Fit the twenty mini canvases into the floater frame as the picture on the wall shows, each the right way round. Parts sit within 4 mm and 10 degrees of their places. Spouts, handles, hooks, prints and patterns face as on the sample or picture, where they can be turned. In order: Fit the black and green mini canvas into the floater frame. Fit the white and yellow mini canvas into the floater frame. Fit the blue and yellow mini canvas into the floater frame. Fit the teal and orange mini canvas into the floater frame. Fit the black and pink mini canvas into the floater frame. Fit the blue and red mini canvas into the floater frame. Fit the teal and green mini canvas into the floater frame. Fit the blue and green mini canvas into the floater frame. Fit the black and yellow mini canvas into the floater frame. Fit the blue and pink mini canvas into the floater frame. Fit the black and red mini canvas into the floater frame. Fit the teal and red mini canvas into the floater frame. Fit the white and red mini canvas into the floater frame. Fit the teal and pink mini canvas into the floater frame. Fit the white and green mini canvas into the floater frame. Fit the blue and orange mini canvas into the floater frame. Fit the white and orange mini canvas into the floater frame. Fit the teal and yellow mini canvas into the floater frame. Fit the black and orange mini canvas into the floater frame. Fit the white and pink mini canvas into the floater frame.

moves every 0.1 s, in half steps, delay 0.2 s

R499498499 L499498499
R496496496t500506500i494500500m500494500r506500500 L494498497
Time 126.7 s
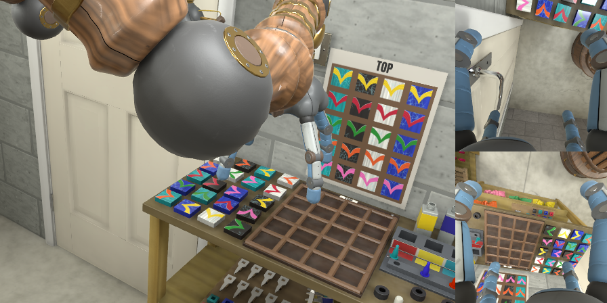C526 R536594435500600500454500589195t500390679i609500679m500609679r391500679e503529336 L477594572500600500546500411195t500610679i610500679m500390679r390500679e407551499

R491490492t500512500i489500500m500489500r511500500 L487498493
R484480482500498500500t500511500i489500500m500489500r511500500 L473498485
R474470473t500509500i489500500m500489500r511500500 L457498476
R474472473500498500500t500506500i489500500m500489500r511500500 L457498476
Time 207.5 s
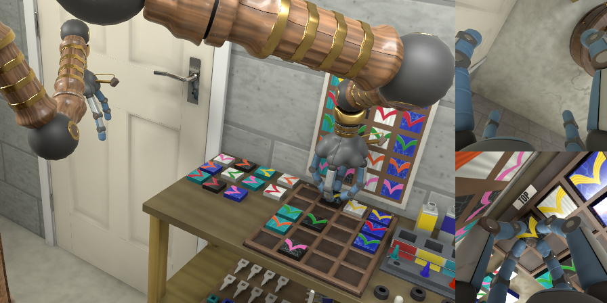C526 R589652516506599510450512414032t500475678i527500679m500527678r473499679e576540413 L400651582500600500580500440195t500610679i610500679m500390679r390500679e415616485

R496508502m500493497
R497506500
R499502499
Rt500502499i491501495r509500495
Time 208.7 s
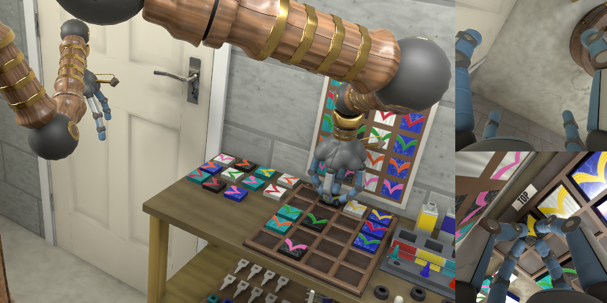C526 R589654517506599510450512414029t500475677i527499678m500524676r473500678e575542414 L400651582500600500580500440195t500610679i610500679m500390679r390500679e415616485

R487476499i505501501r495500501
R469468498499500501500i501500500r499500500e504480504
R448466500
R424472502496498502500
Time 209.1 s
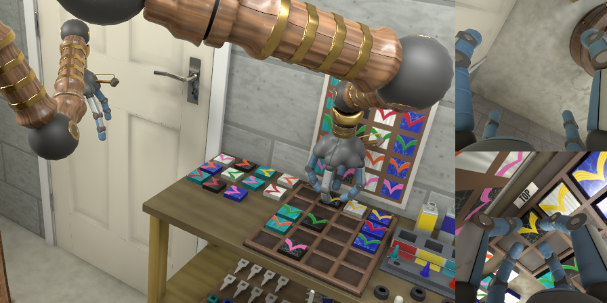C526 R586651517506599510450512414047t500466679i534500679m500533679r466500679e576539413 L400651582500600500580500440195t500610679i610500679m500390679r390500679e415616485

R404482503494496503500
R393492503494496503500e494498527
R390496501494498503500e491500536
R390498501494498503500e490502537
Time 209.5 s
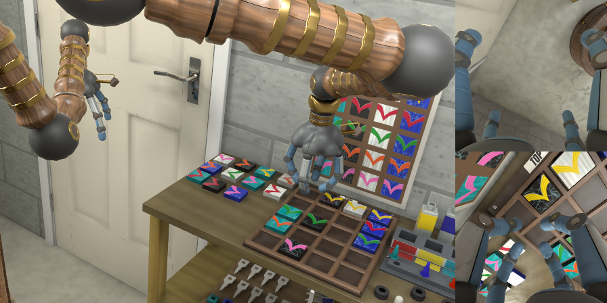C526 R567647517504600507451508413047t500466679i534500679m500533679r466500679e576537416 L400651582500600500580500440195t500610679i610500679m500390679r390500679e416616485

R390500501494496503500
R390504501493496504500
R390514501493498504500
R402524502494498503500
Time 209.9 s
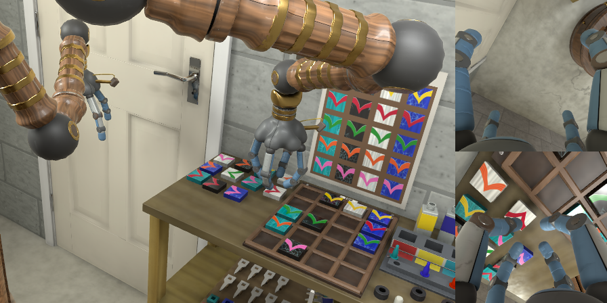C526 R543647518502600503453504412047t500466679i534500679m500533679r466500679e573538424 L400651582500600500580500440195t500610679i610500679m500390679r390500679e415616485

R422532501e477528542
R448530500499498501500e483522530
R470522500e488516519
R486512498
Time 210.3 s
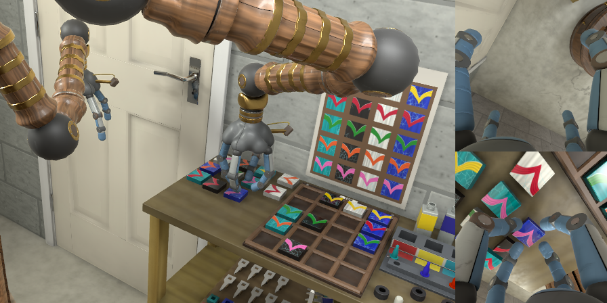C526 R526654518501600500454501411047t500466679i534500679m500533679r466500679e569543432 L400651582500600500580500440195t500610679i610500679m500390679r390500679e415616485

R494504497
hold
R500498500499500501500
R500498500
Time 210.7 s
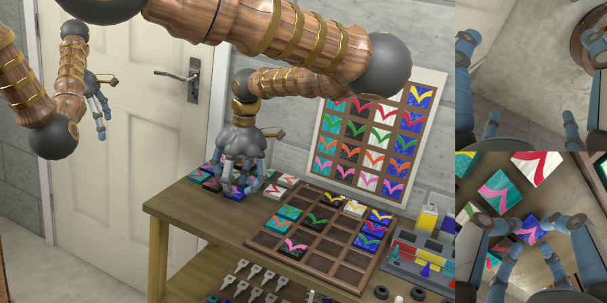C526 R524656518501600500454500411047t500466679i534500679m500533679r466500679e569545433 L400651582500600500580500440195t500610679i610500679m500390679r390500679e415616485

hold
R500502497t500505500i495500500m500494500r505500500
R500510497
R499510499t500505500i495500500m500494499
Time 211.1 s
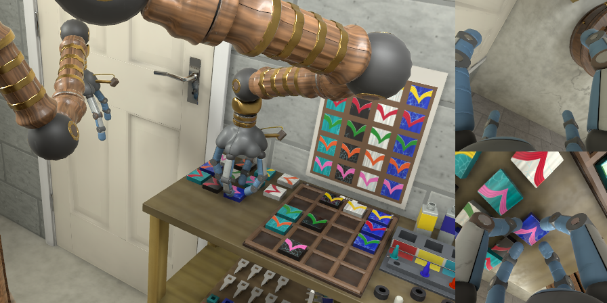C526 R524656518500600499454499411043t500469679i532500679m500531679r468500679e569545433 L400651582500600500580500440195t500610679i610500679m500390679r390500679e415616485

R499504499t500505500i495500500m500496499r505500500
Rt500502499i496500499m500495498r503500499
Rt500506497i491500496m500489496r509500496
Rt500506497i489500495m500488495r510500495
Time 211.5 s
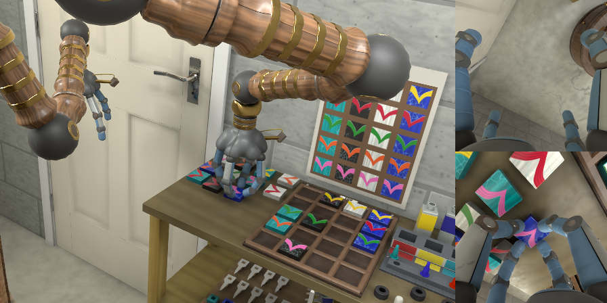C526 R525657518500600500454500411032t500474678i527500679m500526678r473500678e568546433 L400651582500600500580500440195t500610679i610500679m500390679r390500679e415616485

Rt500506497i489500495m500488495r510500495
R499498499t500507497m500487494r512501495
R499492499t500508497i487501494m500486494r513501494
R501480496501502499500i486501493m499485493r514501494
R507468490501506499500t500509496i485501493m499484492r515501493
R518460475500514500500t500510495i484501492m500483491r516501492
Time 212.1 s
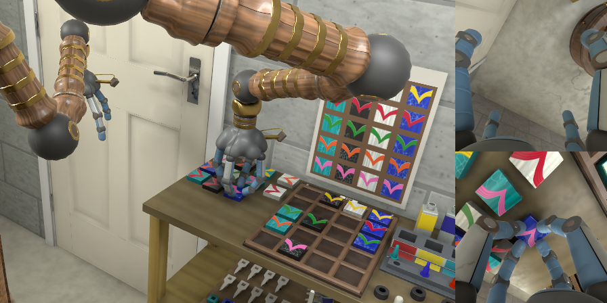C526 R525655518500600500454500411031t500474678i527499679m500525679r473499678e569545432 L400651582500600500580500440195t500610679i610500679m500390679r390500679e416616485

R533460457500526500500t500511494i482501491m500482490r517501491
R550468438500538500500m500482491
R564478420499550501500t500510495i483501492m500483491r516501492e528488406
R572486411500556503500e525492392
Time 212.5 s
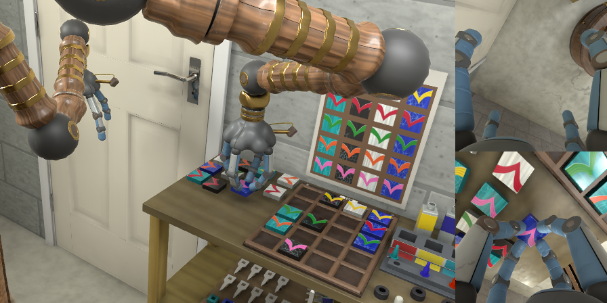C526 R532647509501600500438501422031t500474678i527500679m500525679r473500679e574541421 L400651582500600500580500440195t500610679i610500679m500390679r390500679e415616485

R575494408500556500500i484500492e518498390
R573498407499556499500e509502394
R572498409499556499500m500484491e502504395
R572500411500556500500e498500397
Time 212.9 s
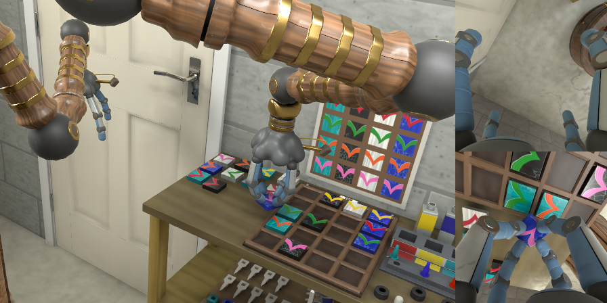C526 R548646489500600500411500455031t500474678i527500679m500525679r473500679e578540396 L400651582500600500580500440195t500610679i610500679m500390679r390500679e416616485

R572500411499556501500e493502400
R573498410497556500500e487502403
R573498410499556499500e481504409
R572500411499556499500e479502412
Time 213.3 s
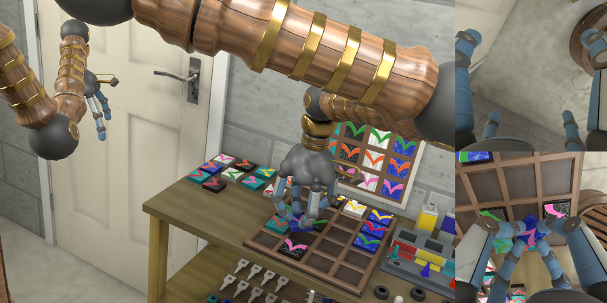C526 R564646469500600500400500496031t500474678i527499679m500525679r473500679e576540372 L400651582500600500580500440195t500610679i610500679m500390679r390500679e416616485

R571504410500556500500e476500417
R564510420500550500500e475508433
R552520436499540499500e479514453
R533526457499528499500
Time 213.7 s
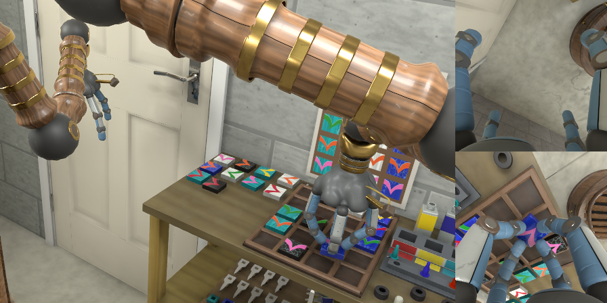C526 R580647450499600501407499537031t500474678i527499679m500525679r473500679e570541352 L400651582500600500580500440195t500610679i610500679m500390679r390500679e416616485

R516522477499514499500
R505512491499506499500
R500504497
hold
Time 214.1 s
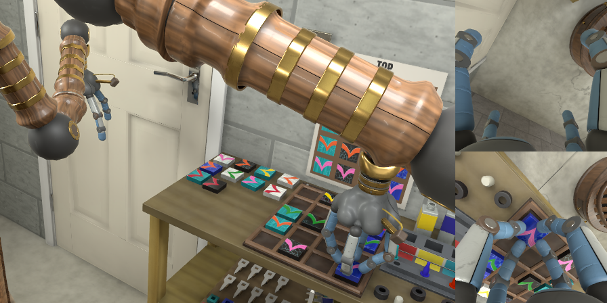C526 R585652444500600500413500550031t500474678i527499679m500525679r473500679e567544348 L400651582500600500580500440195t500610679i610500679m500390679r390500679e416616486

hold
hold
R494502500
R493506502
R494508500
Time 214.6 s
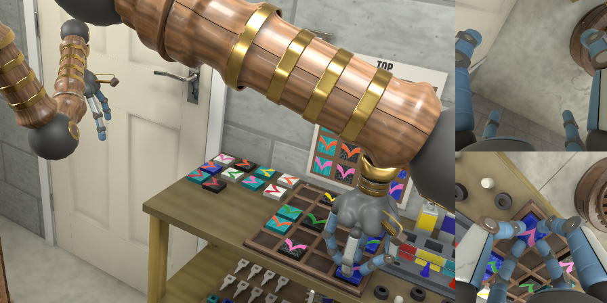C526 R585653444500600500413500550031t500474678i527499679m500525679r473500679e567544348 L400651582500600500580500440195t500610679i610500679m500390679r390500679e416616485

R497506500
hold
hold
R499498499
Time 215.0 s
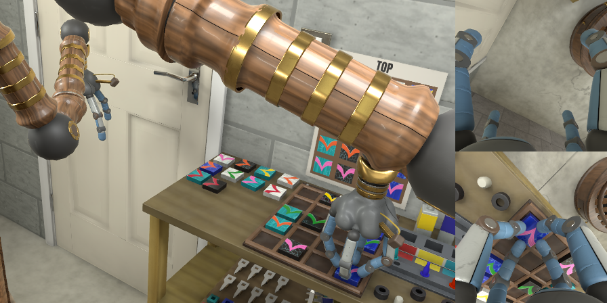C526 R585654444500600500413500550031t500474678i527499679m500525679r473499679e567545349 L400651582500600500580500440195t500610679i610500679m500390679r390500679e416616485

hold
Rt500509495i485501492m500484492r515501492
Rt500505497i490501495m500490495r510501495
R497500500t500498499i499501498m500501498r501501498
R497498500t500493501i506501500m500508500r494501500
R497494500500498500500t500492501i507501500m500509500r493501500
R492484506500496500500i507500501m500509501r493500501
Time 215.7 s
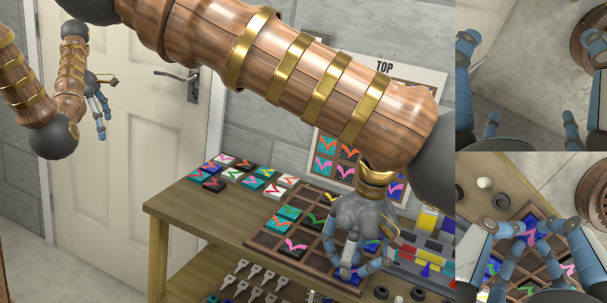C526 R585655444500600500413500550032t500473677i527500678m500525678r472500678e567545349 L400651582500600500580500440195t500610679i610500679m500390679r390500679e416616485

R483476515500492500500i503500501m500504501r497500501
R467470532500482500500
R451470550500472500500
R433480569500462500500
